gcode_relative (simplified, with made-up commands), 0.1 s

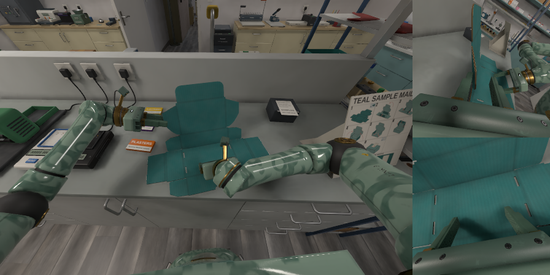R 428 -60 18, 65 10 -75, 15 -99 0, 94. L 546 117 142, 7 -96 -28, -95 -15 27, 36. Base. Head -5 49. Camera 153 -7 484, 66 -5 -75, -8 -100 0

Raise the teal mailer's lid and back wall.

T1 G91 G1 X0.1 Y0.3 Z0.5 A0.0 B0.0 C0.0 S94.7
T2 G91 G1 X-15.8 Y10.1 Z1.4 A1.5 B0.1 C-0.5 S35.8
